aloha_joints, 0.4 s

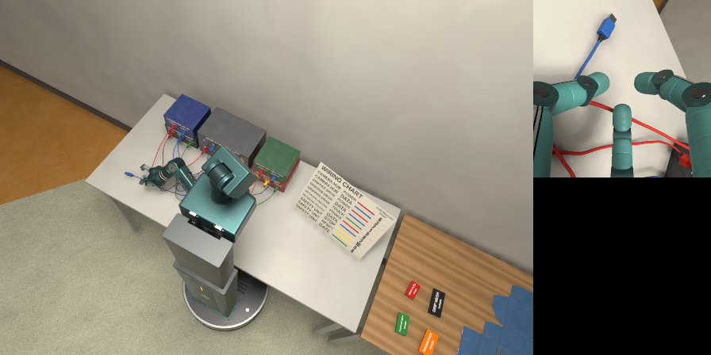R joints -70 18 95 40 -90 36, 170 547 876, 8 83 -56, 88 20 43, 27, tips 0 -22 153, 19 11 152, -19 11 152. Torso joints 643. Base. Camera -345 -269 2449, 44 16 -88, 47 -88 8
[-1.227, 0.316, 1.660, 0.699, -1.566, 0.633, 0.18, 0.000, -0.022, 0.153, 0.019, 0.011, 0.152, -0.019, 0.011, 0.152, 0.643, 0.000, 0.000, 0.000]

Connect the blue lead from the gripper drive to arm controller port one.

[-1.209, 0.456, 1.362, 0.784, -1.609, 0.367, 0.18, 0.000, -0.021, 0.153, 0.018, 0.010, 0.152, -0.018, 0.010, 0.152, 0.643, 0.000, 0.000, 0.000]
